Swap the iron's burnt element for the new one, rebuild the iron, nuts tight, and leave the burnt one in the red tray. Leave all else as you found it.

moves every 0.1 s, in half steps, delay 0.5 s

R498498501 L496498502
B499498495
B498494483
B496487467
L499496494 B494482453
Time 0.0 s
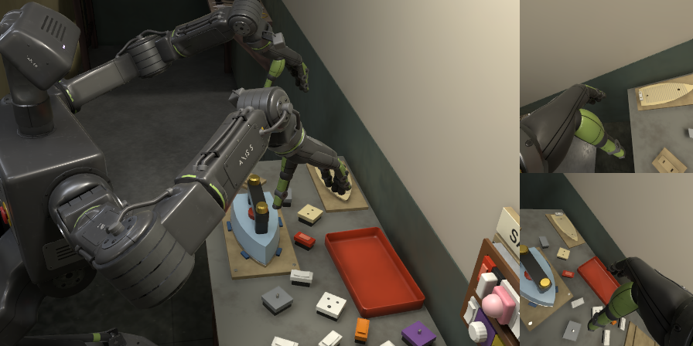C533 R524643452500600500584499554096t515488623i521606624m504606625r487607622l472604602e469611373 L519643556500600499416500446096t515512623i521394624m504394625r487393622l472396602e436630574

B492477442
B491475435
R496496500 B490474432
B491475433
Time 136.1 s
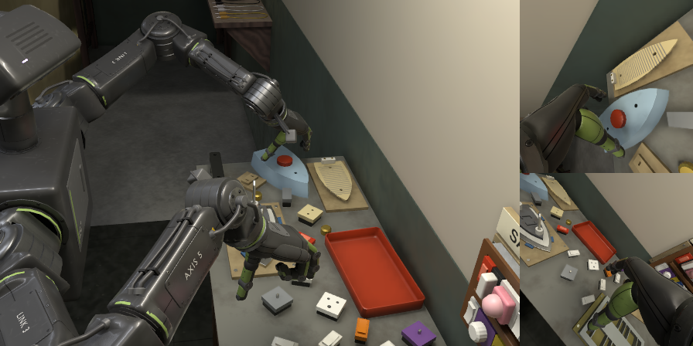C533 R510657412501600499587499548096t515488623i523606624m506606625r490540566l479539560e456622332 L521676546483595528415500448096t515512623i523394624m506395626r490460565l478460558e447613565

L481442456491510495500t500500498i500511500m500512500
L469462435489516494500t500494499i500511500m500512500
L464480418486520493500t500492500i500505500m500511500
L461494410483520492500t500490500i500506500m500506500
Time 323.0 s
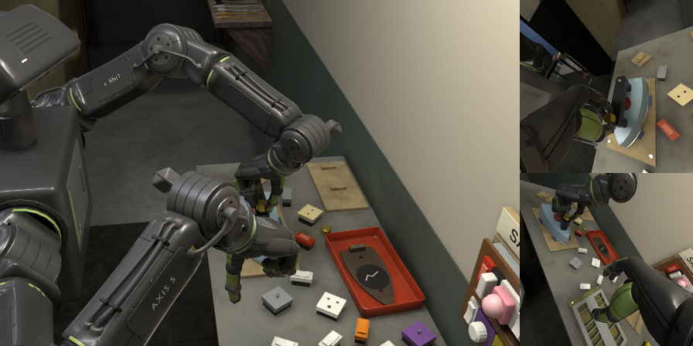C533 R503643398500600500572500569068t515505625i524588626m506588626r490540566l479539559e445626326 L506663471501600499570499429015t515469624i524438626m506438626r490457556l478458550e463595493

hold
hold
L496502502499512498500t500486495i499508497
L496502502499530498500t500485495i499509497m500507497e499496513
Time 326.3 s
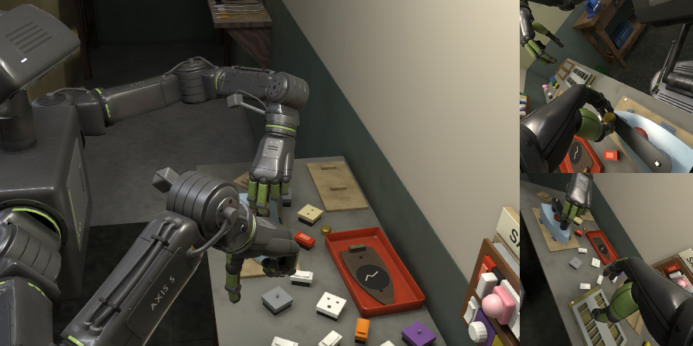C533 R503643398500600500572500569068t515505625i524588626m506588626r490540566l479539559e445626326 L506663472501600499546500589015t515469624i525439625m506438625r490457556l478458550e469634544

L497500499502582499500e494414422
L497500499502584499500e484406413
L497498499500574500500e480426426
L498498501500554500500e485458452
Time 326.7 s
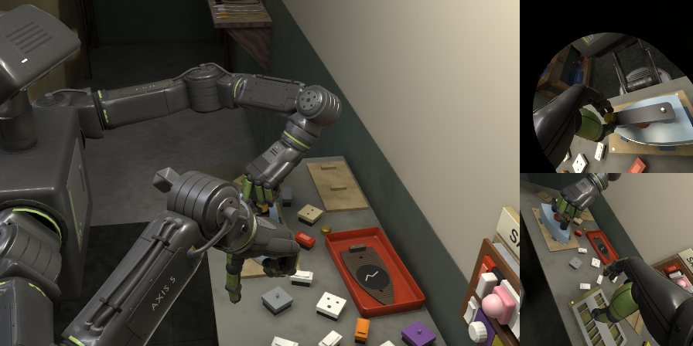C533 R503643398500600500572500569068t515505625i524588626m506588626r490540566l479539559e445626326 L506663472501600499594500534015t516469624i524438625m506439626r490457556l478458550e475627525

L498498501500532500500t499484495m500506498
Le496492486
hold
hold
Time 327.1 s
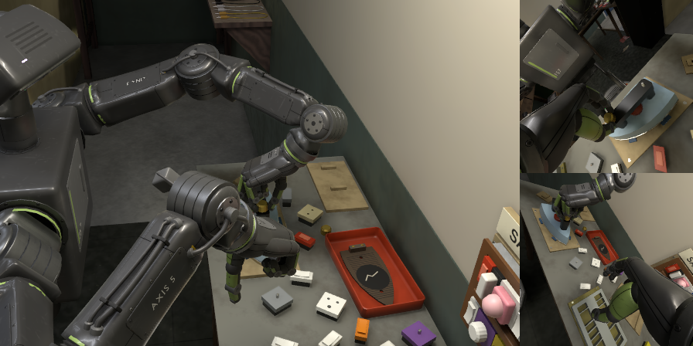C533 R503643398500600500572500569068t515505625i524588626m506588626r490540566l479539559e445626326 L505663471502600499597498475015t516469624i524438625m506439626r490457556l478458550e472609510

L497492499500490500500t500488497i498507498m500505498
L497486499500478500500t500495499i499503499m500502499
L498484501500460500500t500501500i500499500m500499500e504508518
L496484502499442498500t500503500i500497500m500498500e507518541
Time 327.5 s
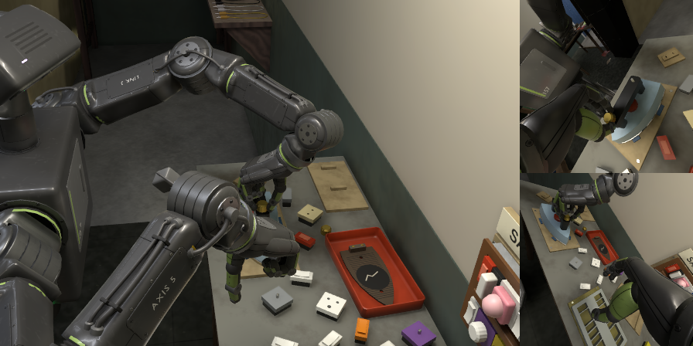C533 R503643398500600500572500569068t515505625i524588626m506589626r490540566l479539559e445626326 L506663472501600499592498462015t515468624i524438625m506439626r490457556l478458550e471607507

L497490503499422498500t501505500i500496500m500496500e505524561
L498496505500408500500t501510499i500490499m500489499r500500503l500501501e501526576
L499498503500404500500t500507500i500492500m500491499r500502506l501502505e496538591
L499498503500402500500m500495499r500501504l501503505e486534598
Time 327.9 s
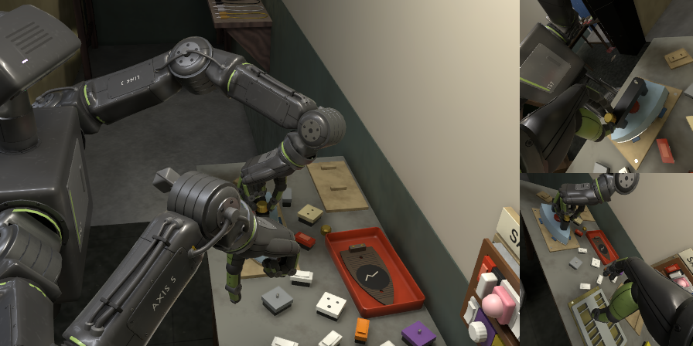C533 R503643398500600500572500569068t515505625i524588626m506588626r490540566l479539559e445626326 L506662471501600499596499473017t514469625i524437626m506438626r490457556l478458550e471607507

L497498503499402498500t500501500i499499500r500502505l501501505e477528597
L496496502499402498500r500501504l500500503
L496496502497402499500r500502503l500500503
L499498503497400499500r500500502e446470572
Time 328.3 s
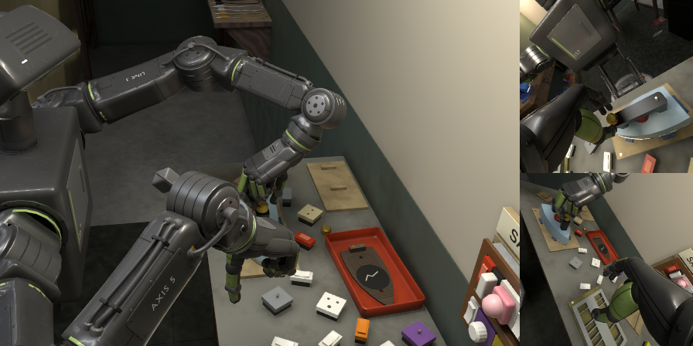C533 R503643398500600500572500569068t515505625i524588626m506588626r490540566l479539559e445626326 L506661471502600500594498533032t515477624i524430625m506430626r490457557l478459551e472611520

L497498503498402501500r500500502
L496498502500402500500l501500501e443440538
L496498502499406498500
R498498501 L498498501499410498500e444404487
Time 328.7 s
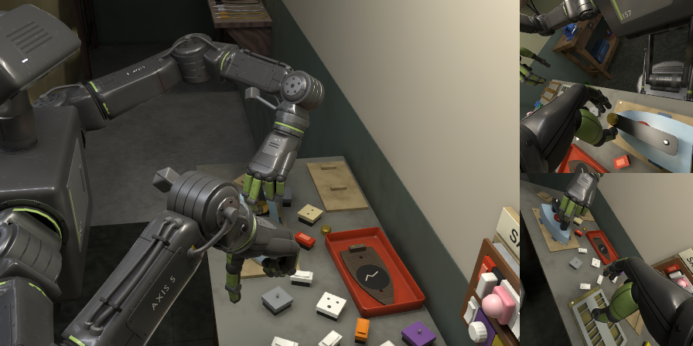C533 R503643398500600500572500569068t515505625i524588626m506588626r490540566l479539559e445626326 L506660472502600500539499592036t515479624i523427625m506427625r490460564l478461558e464616545

L498498501498414501500
L497496499498416501500e443376416
L495498498498416501500
L496498500500414500500
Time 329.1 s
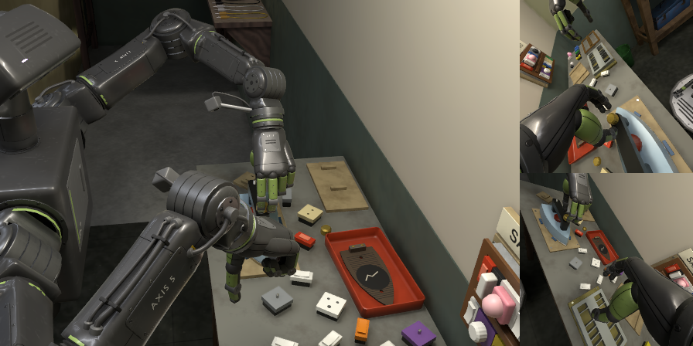C533 R503643398500600500572500569068t515505625i524588626m506588626r490540566l479539559e445626326 L506660472501600501475499597036t515479624i523427625m506427625r490460566l479461559e455608553

L499496503500414500500
L500496504499412498500e454454350
L500498504499410498500e482486403
L502498504500406500500e513506444
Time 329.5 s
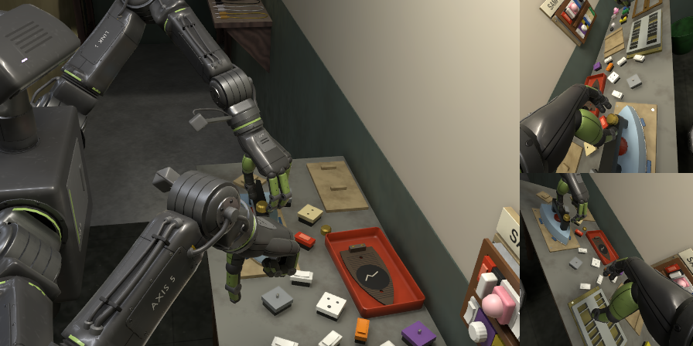C533 R503643398500600500572500569068t515505625i524588626m506588626r490540566l479539559e445626326 L506660472501600500417501556036t515479624i523427625m506427625r490460566l479461559e440578536

L503498501500402500500e540520472
L501500497500402500500e562532486
L499500498500402500500e574544494
L500500500500402500500e582556499
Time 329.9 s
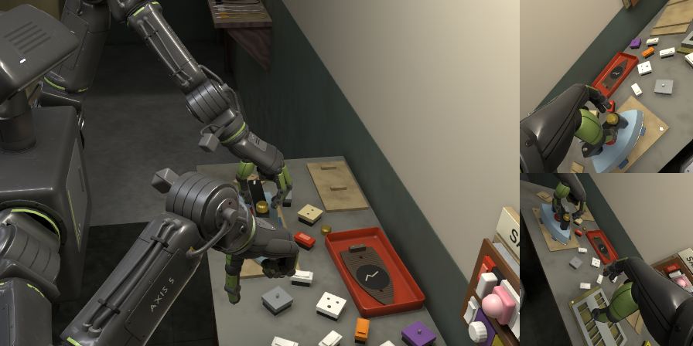C533 R503643398500600500572499569068t515505625i524588626m506588626r490540566l479539559e445626326 L506660472502600500400502494036t515479624i523427625m506427625r490460566l479461559e430566506

L498500501500402500500e587566503
L498500501498404501500e585576509
L499500503497402499500e581586510
L499500503500402500500e574592514
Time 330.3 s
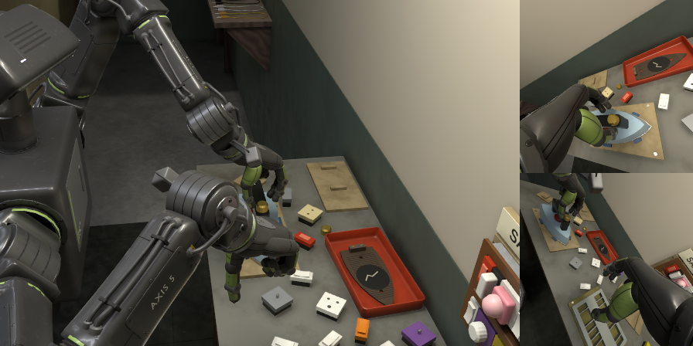C533 R503643398500600500572500569068t515505625i524588626m506588626r490540566l479539559e445626326 L506660471502600500424501435036t515479624i523427625m506427625r490460566l479461559e438570502

L499498503500404500500e564590511
L498504505499414503500e527544488
L494508507499428503500e486484447
L495506502499448498500e472466436
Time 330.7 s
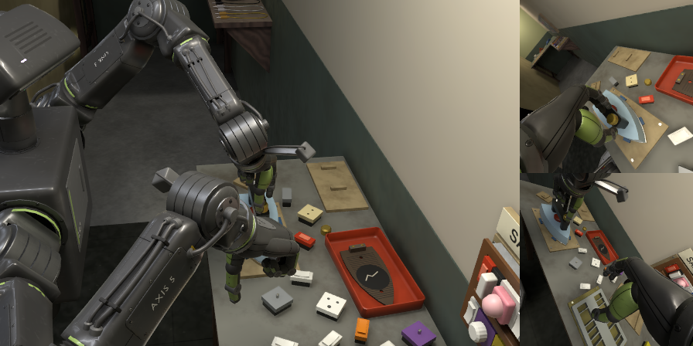C533 R503643398500600500572500569068t515505625i524588626m506588626r490540566l479539559e445626326 L505660471502600499497499400036t515479624i523427625m506427625r490460566l479461559e459588504

L498506501499464498500e480482450
L499506503498482501500
hold
hold
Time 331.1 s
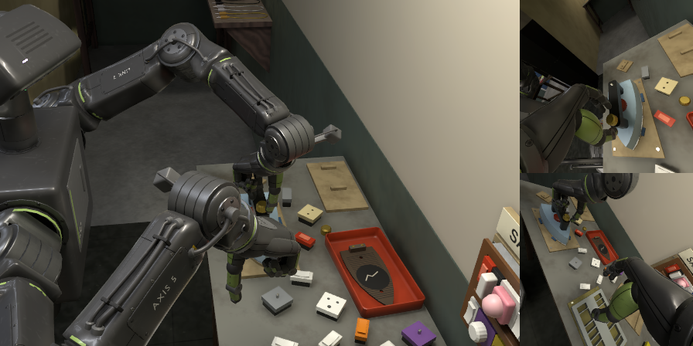C533 R503643398500600500572500569068t515505625i524588626m506588626r490540566l479539559e445626326 L505661472500600499553499415036t515479624i523427625m506427625r490460566l479461559e467599504

hold
L497500499500502500500t500497500i500503500m500503500
L497502499500504500500t500496500i500504500m500505500
L498500501500506500500t500496500i500504500
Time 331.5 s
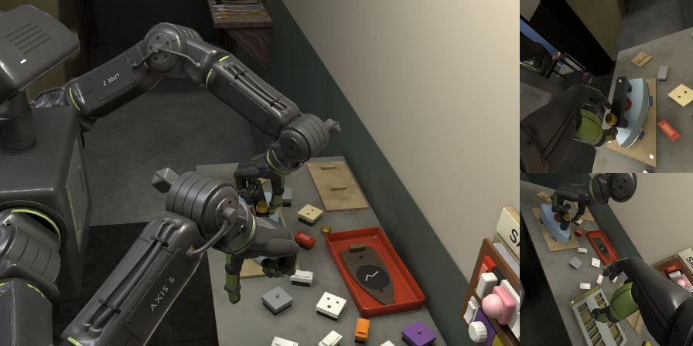C533 R503643398500600500572499569068t515505625i524588626m506588626r490540566l479539559e445626326 L505663471501600499571498429036t515479624i523427625m506427625r490460566l479461559e463594494

L497498503500506500500t500496500i500504500m500505500e502502505
L496498502500506500500t500497500i500504500m500505500e504504509
L498498501500508500500t500497500i500504500e504504509
L498498501500516500500t500497500i500504500m501505500e504504509
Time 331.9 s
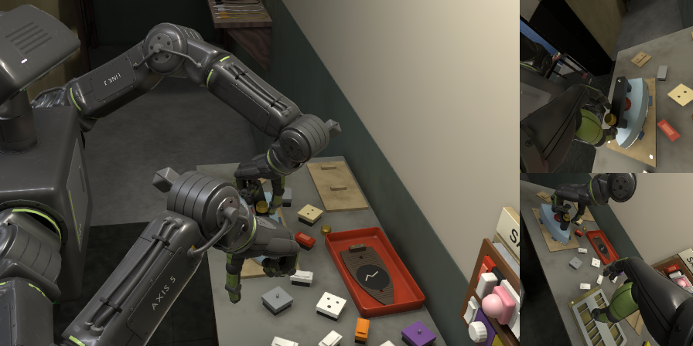C533 R503643398500600500572500569068t515505625i524588626m506588626r490540566l479539559e445626326 L505663471501600499570499428032t515477624i523430625m506430625r490460566l479461559e463595494

L497498503500528500500t500497500i500504500m501505500e503502516
L496500502500552500500t500496500i500504500m500505500e505504531
L498500501499574498500t500501500i500504500m500499500e510508548
L498498501499588498500t500498499i500501500m500502499e517520564
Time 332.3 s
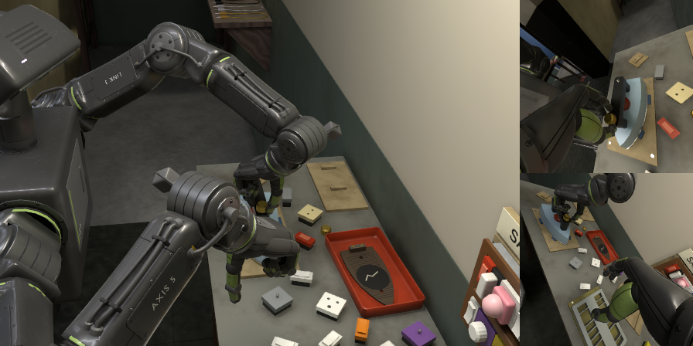C533 R503643398500600500572500569068t515505625i524588626m506588626r490540566l479539559e445626326 L505663471501600499567499425023t515473624i523434625m506435625r490460566l479461559e464595495

L500498500499596498500t500491498i500503499m500505498r500500498l500500499
L500498500499600498500t501485496i499506498m499508497r500500497l500500497
L498496501502600499500t501484496i499507498m499508497
L499498503502600499500i499508498m499509497r500500497l501500497
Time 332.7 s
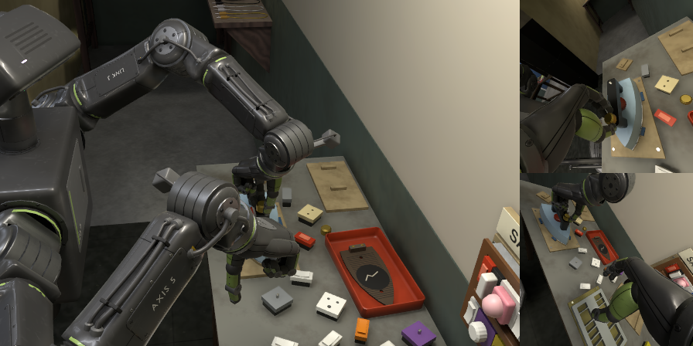C533 R503643398500600500572499569068t515505625i524588626m506588626r490540566l479539559e445626326 L505663471501600499534499406018t516472625i524438626m506439626r490460566l479461559e465596503

L499498503500600500500r500500497
L499496503500600500500i498508497l501499498
L499498503500598500500r500500497l500499498
L498498501500600500500
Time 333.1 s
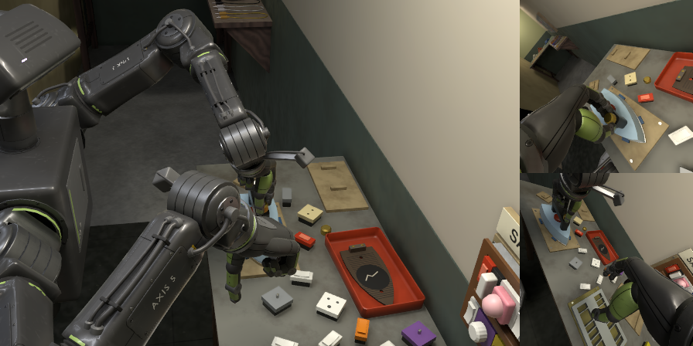C533 R503643398500600500572500569068t515505625i524588626m506588626r490540566l479539559e445626326 L505663471501600500461500408016t515470624i524438625m506439625r490460564l479461557e464595516

L496498502500600500500r500499497l500500498e470534592
L496498502500598500500
L496498502500594500500r500499498l500499498
L497498503500590500500
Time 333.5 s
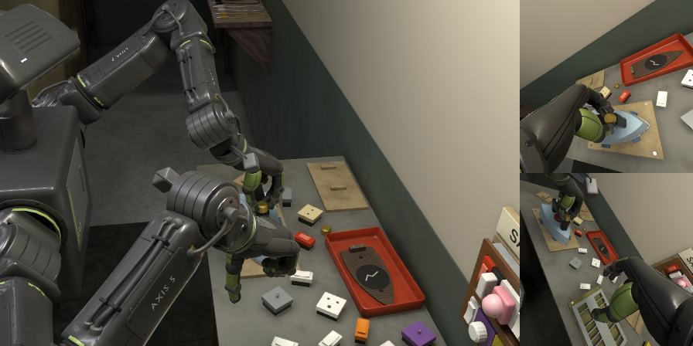C533 R503643398500600500572500569068t515505625i524588626m506588626r490540566l479539559e445626326 L506663472501600500408501461015t515470624i523439625m505440626r490460560l479460554e460597535

L499498503498584501500e489544540
L499498503498580501500r500499499l500499499
L499498503500580500500e518576516
L499498503500582500500e534606503
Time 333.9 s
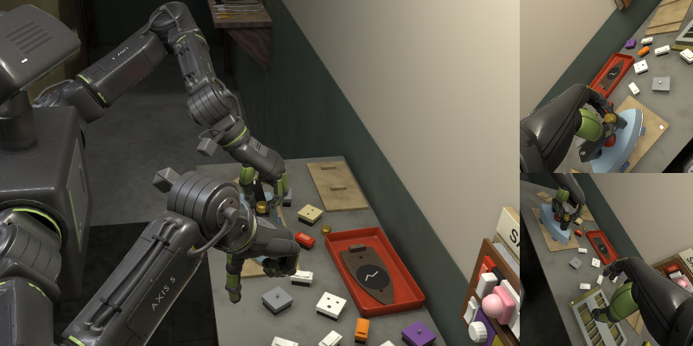C533 R503643398500600500572500569068t515505625i524588626m506588626r490540566l479539559e445626326 L506663472501600500403501525015t515470624i523438625m505440626r490459558l479460552e455603549

L499498503501588502500t500488496i499507498m501507497r499499499e540598482
L499498503501596502500t499486496i499508498
L496498502501602502500t499485495i499509497m500508496
L496498502500602500500
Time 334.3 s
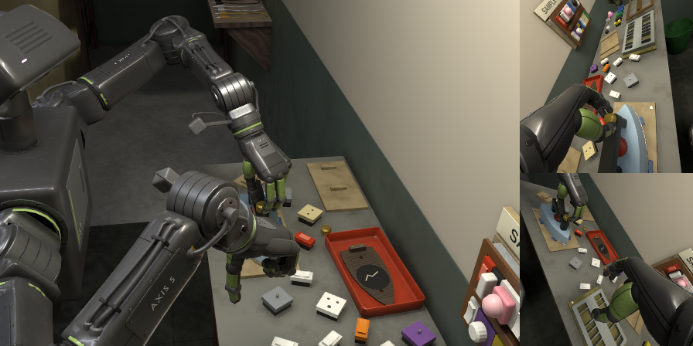C533 R503643398500600500572499569068t515505625i524588626m506588626r490540566l479539559e445626326 L506663472502600500437501577015t516470624i523438625m505440626r490458557l478458551e453613558

L496498502500600500500t500486496e545498423
L496498502500600500500
L496498502500602500500t501488497i499506498m500508497e539484409
L496500502500602500500t501490497i499505498m500506497e529460411
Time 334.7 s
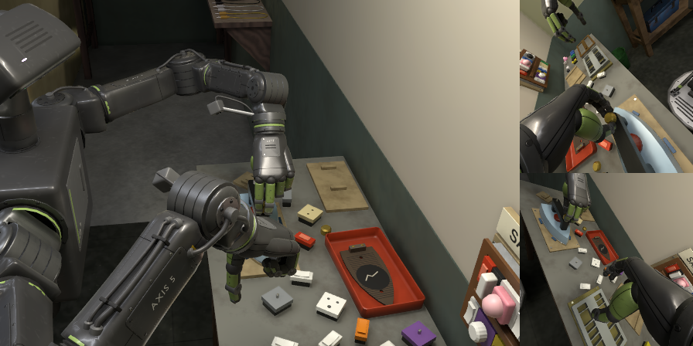C533 R503643398500600500572500569068t515505625i524588626m506588626r490540566l479539559e445626326 L506663472501600500510500599016t515470624i524438625m506439626r490457556l478458551e464634552

L498498501502592499500t501488496i499506498m500507497e517442418
L498498501502584499500t501486496e505432426
L498498501499580498500t501485496i499507498m500508497e496416425
L498498501499580498500e483408422
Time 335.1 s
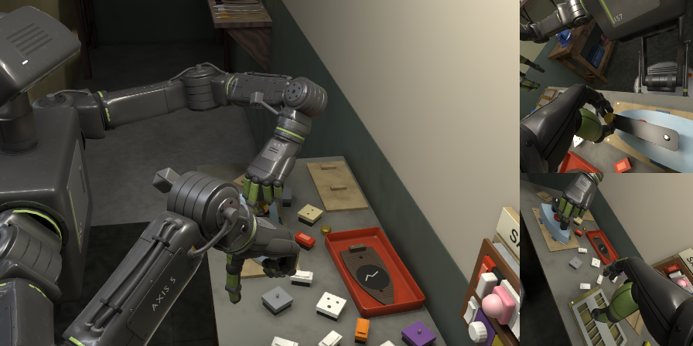C533 R503643398500600500572500569068t515505625i524588626m506589626r490540566l479539559e445627326 L505663472500600499570501572015t514470624i524439625m506440625r490457556l478458551e471634539

L497498503500574500500i498508498e480426426
L497498503500554500500e486456449
L499498503500534500500t501486496i498507498m499507497
Lt501489497i499505498m500506498e496492486
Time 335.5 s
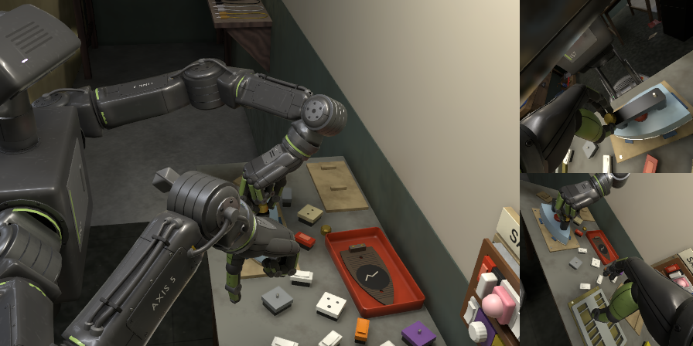C533 R503643398500600500572500569068t515505625i524588626m506588626r490540566l479539559e445626326 L505663471501600499600499504016t515470624i524439625m506440625r490457556l478458551e474618518

hold
hold
hold
L498492501500490500500t500494498i499504499m500504498
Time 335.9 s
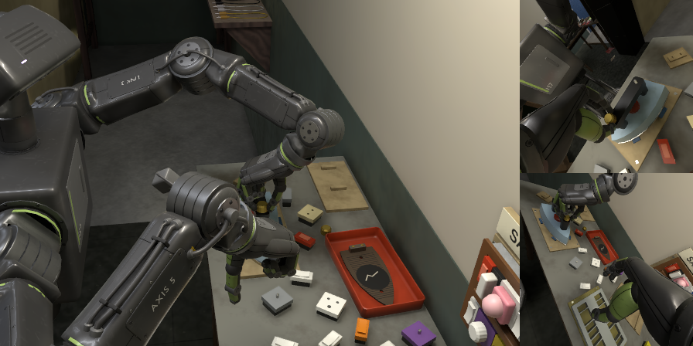C533 R503643398500600500572499569068t515505625i524588626m506588626r490540566l479539559e445626326 L505663471501600499594499465016t515470624i523439625m507440625r490457556l478458551e471608508

L498484501500478500500t500499500i500501500m500501500
L498482501499460498500t500502500i500498500m500498500e504510524
L496486502499442498500t500504500i500496500m500497500e508520542
L497494503500422500500t500508500i500492500m500490499r500501501l500501501e506524559
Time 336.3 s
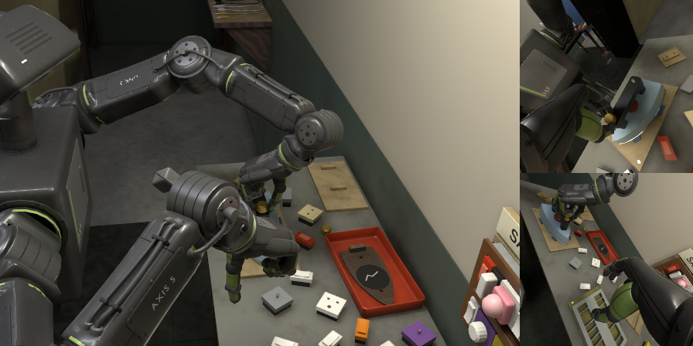C533 R503643398500600500572500569068t515505625i524588626m506588626r490540566l479539559e445626326 L505663471501600499592499462016t515470624i523439625m507439626r490457556l478458551e471606506

L499498503500410500500i500491500m500489499r500501502e500526574
L499498503500404500500i500494500m499492499r500502506l501502505e494536592
L497498503500404500500m499498500r500501504l501501504e486536598
L497496503499402498500l501501506e477528597
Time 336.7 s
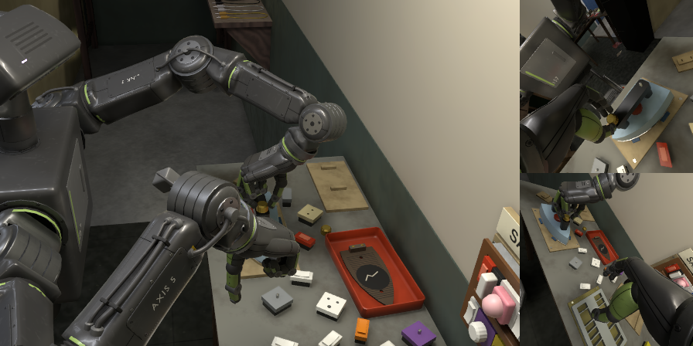C533 R503643398500600500572499569068t515505625i524588626m506588626r490540566l479539559e445626326 L505661471502600499600498490020t515472624i523436625m507437626r490457556l478458551e472609512

L498496501499400498500r500500502
L498498501497402499500l500501504
L496498502497402499500r500500502l500500502e446470572
L496498502499402498500r500500502
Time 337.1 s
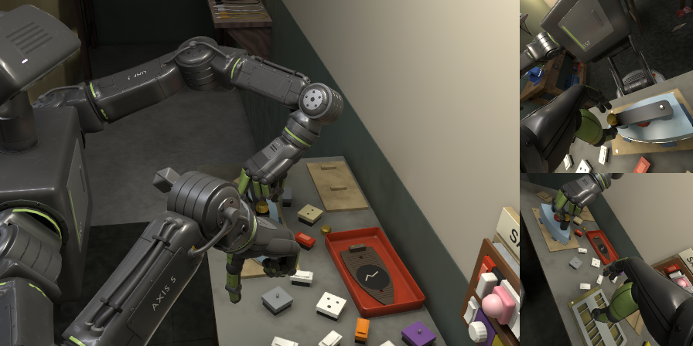C533 R503643398500600500572500569068t515505625i524588626m506588626r490540566l479539559e445626326 L506661472501600500582499557036t515479624i523428625m506427625r490459561l478460555e471615530

L496498502499402498500r500500502e441440539
L496498502497406499500r500500502l501500500
L498498501498408501500r500500502e444406487
L498498501498414501500
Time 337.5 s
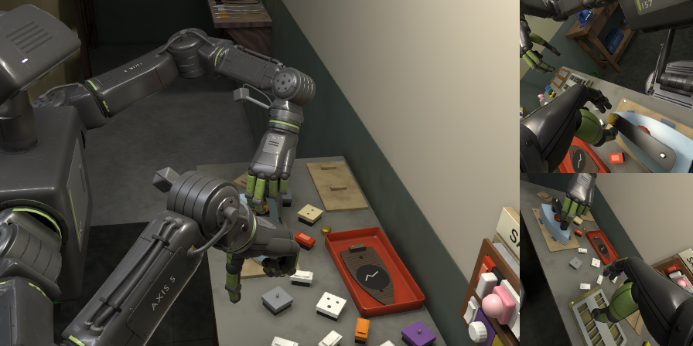C533 R503643398500600500572500569068t515505625i524588626m506588626r490540566l479539559e445626326 L506660472502600500530499595036t515479624i523428625m506428625r490459563l478461559e464616545

L497498499500416500500e442374412
L497498497500418500500
L497496499500422500500e436388340
L497496503499422498500e441418336
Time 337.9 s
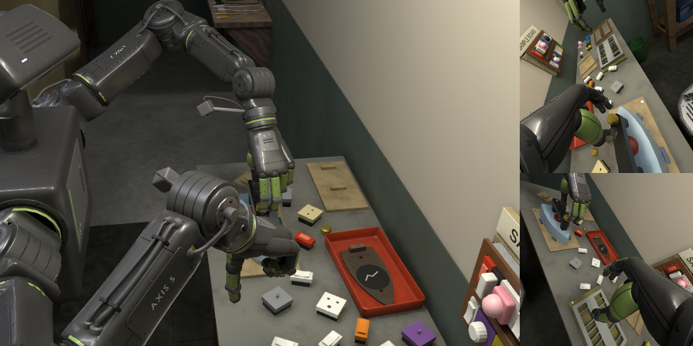C533 R503643398500600500572500569068t515505625i524588626m506588626r490540566l479539559e445626326 L506660472502600500459500591036t515479624i523428625m506428625r490459565l479461559e452603554

L500496504499418498500e455454358
L500498504498414501500e479484398
L501500502498408501500e508504438
L500500500499404498500e534518468
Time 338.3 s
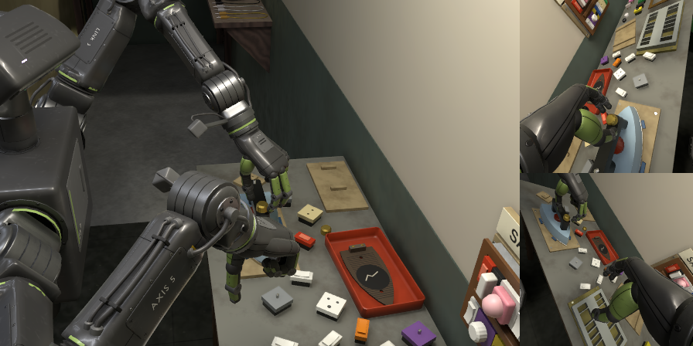C533 R503643398500600500572500569068t515505625i524588626m506588626r490540566l479539559e445626326 L506660472501600501410501544036t515479624i523428625m506428625r490459566l479461559e436572527

L500500500499402498500e556530484
L502500499500402500500e573542492
L500500500500402500500e583552496
L500500500500402500500e586564502
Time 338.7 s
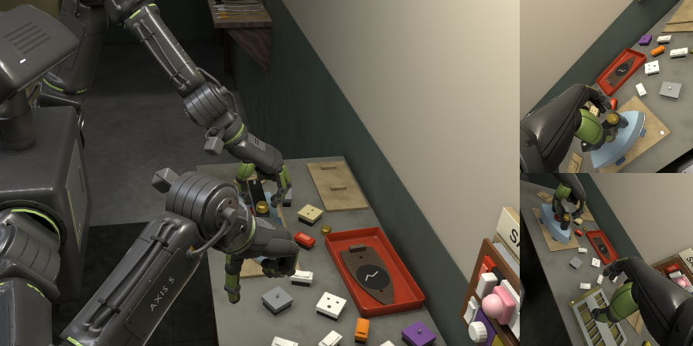C533 R503643398500600500572500569068t515505625i524588626m506588626r490540566l479539559e445626326 L506660472501600500400501490036t515479624i523428625m506428625r490459566l479461559e430566507

L499500503498402501500e585574504
L499500503498402501500e582584508
L499498503500402500500e577590512
L499500503500404500500e569594513
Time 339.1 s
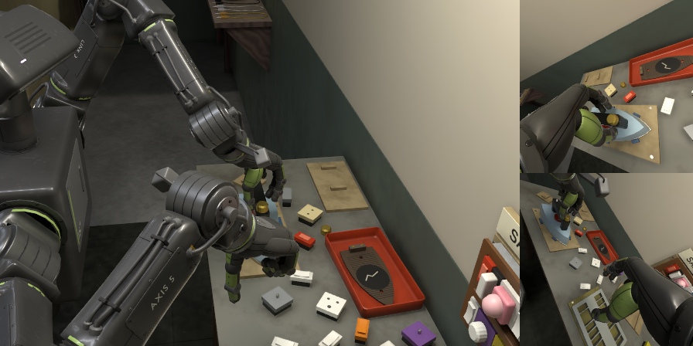C533 R503643398500600500572499569068t515505625i524588626m506588626r490540566l479539559e445626326 L506660471502600500440501420036t515479624i523428625m506428625r490459566l479461559e445575502

L497502503498412501500e540562498
L494506507499426503500e496500460
L495506504500442500500e474468435
L498506501499460498500e477474442
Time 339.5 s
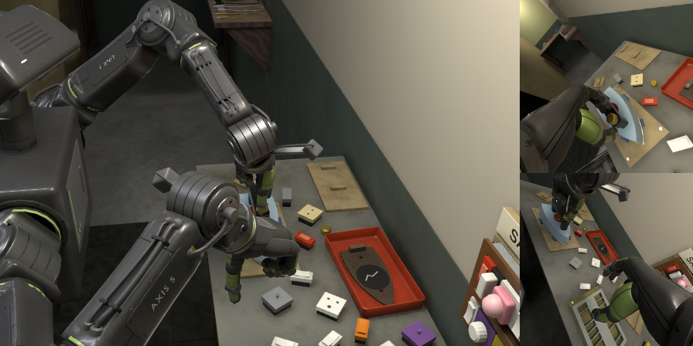C533 R503643398500600500572499569068t515505625i524588626m506588626r490540566l479539559e445626326 L505660471502600500510499401036t515479624i523428625m506428625r490459566l479461559e463592504

L498508501497476499500e488490464
L500506504498490501500e495498485
hold
L497498503500500500500
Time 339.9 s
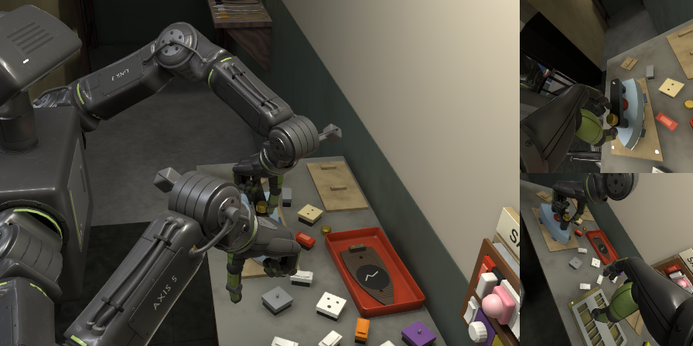C533 R503643398500600500572500569068t515505625i524588626m506588626r490540566l479539559e445626326 L505662471501600500563499422036t515479624i523428625m506428625r490459566l479461559e464596498

hold
hold
L498498501500502500500t500495500i500505500m500505500
L498498501500504500500e503504503
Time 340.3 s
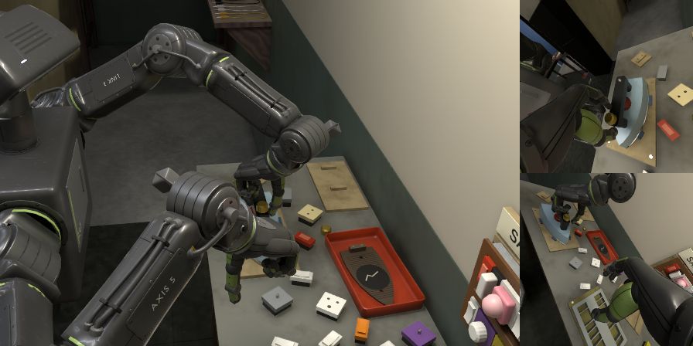C533 R503643398500600500572500569068t515505625i524588626m506589626r490540566l479539559e445626326 L505663471501600499571499429036t515479624i523428625m506428625r490459566l479461559e463594493

L498500501500506500500t500495500i500505500m500505500e505506507
L498500501500506500500t500496500i500505500m500505500e503504507
L496498502500506500500t500496500i500505500m500505500e502504505
L496498502500508500500t500496500i500505500m500505500e503504507
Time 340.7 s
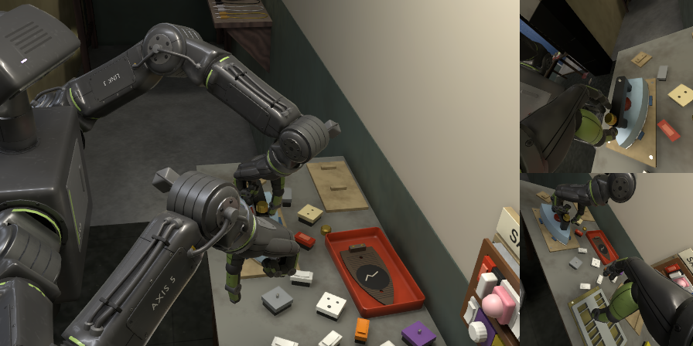C533 R503643398500600500572500569068t515505625i524588626m506588626r490540566l479539559e445626326 L505663471501600499571499429036t515479624i523428625m506428625r490459566l479461559e463594493

L498498501500516500500t500496500i500506500m500505500e502502510
L498498501500528500500t500501500i500501500m500505500e503500516
L498500501500552500500t500499499i500502499m500501499e507504530
L498500501500574500500t500492498i499505498m500503498r500500499l500500499e510510548
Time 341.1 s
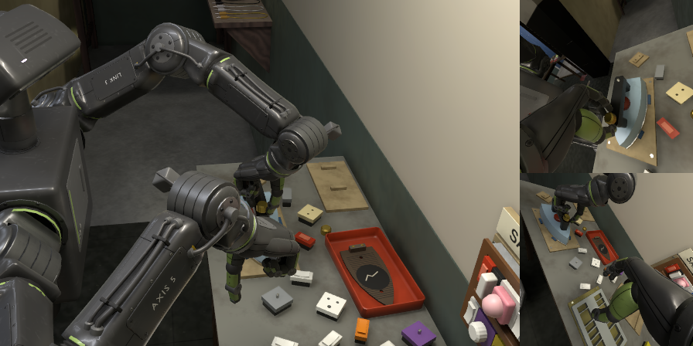C533 R503643398500600500572500569068t515505625i524588626m506588626r490540566l479539559e445626326 L505663471501600499568499426023t515473624i523435626m506435626r490459566l479461559e464595494

L498498501499588498500t501486496i499508497m500505497r500500497l500500497e517522563
L500496500499596498500t501483495i499509497m500507497
L501496502499600498500t501485496r500500497
L500496500499600498500r500500497l501499498
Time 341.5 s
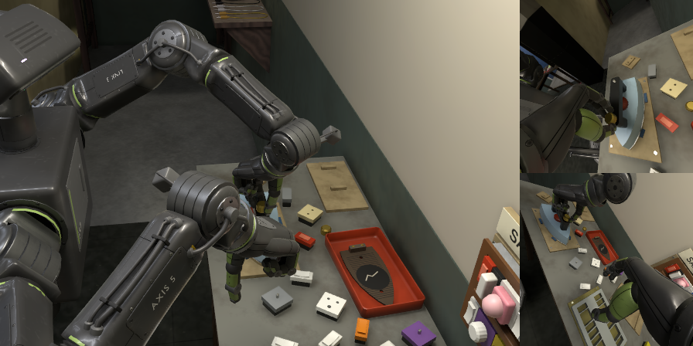C533 R503643398500600500572500569068t515505625i524588626m506588626r490540566l479539559e445626326 L505663471501600500548499412019t515472624i524437626m506439626r490459566l479461559e465596499

L500496500500598500500l501499498
L500496500500600500500t503486496r500500497l501499498
L500496500500600500500l500500498
L498496501499600498500m500508497r500499497l500500498
